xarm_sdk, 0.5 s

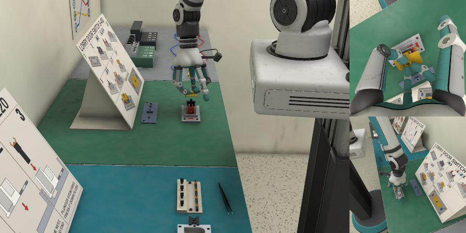R 334 -260 893, -10 23 -97, 96 29 -3, 10, tips 0 -14 132, 89 -29 145, 8 11 132, -7 10 132, -99 -32 140. Camera 233 1071 1442, 10 -90 -43, -99 -12 1
arm.set_servo_cartesian([333.9, -260.2, 893.3, -178.2, -14.1, 106.6])
arm.set_gripper_position(56)
arm.move_thumb(0.0, -13.5, 131.6)
arm.move_index(89.4, -28.8, 145.3)
arm.move_middle(7.9, 11.2, 131.9)
arm.move_ring(-7.5, 9.7, 131.8)
arm.move_little(-99.4, -32.3, 140.4)

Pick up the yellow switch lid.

arm.set_servo_cartesian([334.1, -258.9, 884.2, -178.4, -13.7, 107.2])
arm.set_gripper_position(0)
arm.move_thumb(0.0, -6.8, 126.5)
arm.move_index(89.4, -28.7, 145.3)
arm.move_middle(4.7, 5.1, 127.5)
arm.move_ring(-4.4, 5.3, 128.4)
arm.move_little(-99.1, -32.4, 140.5)
